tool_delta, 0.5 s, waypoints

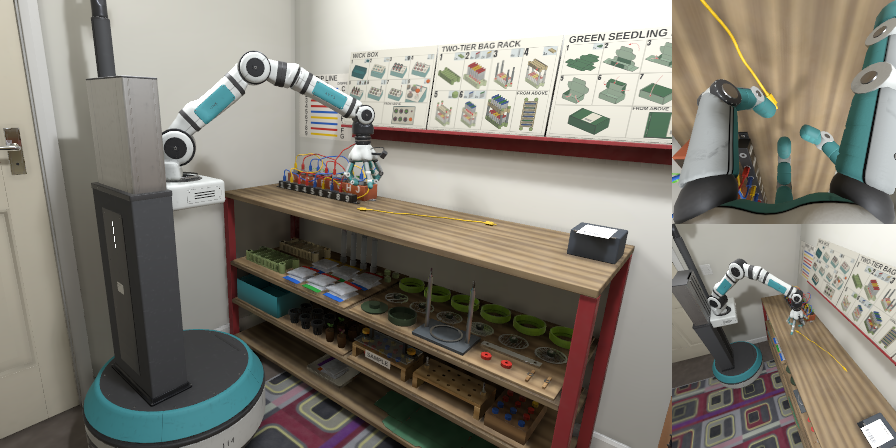R 106 285 1573, 4 100 -2, -99 4 15, 40, tips 0 -28 133, 113 -37 129, 17 23 133, -16 23 133, -113 -37 129. Base. Camera 1173, 1 27 96, 100 -2 0

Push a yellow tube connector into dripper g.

R462479576496498480501t500500500i499500500m500501500r500500500l500500500 B500500500
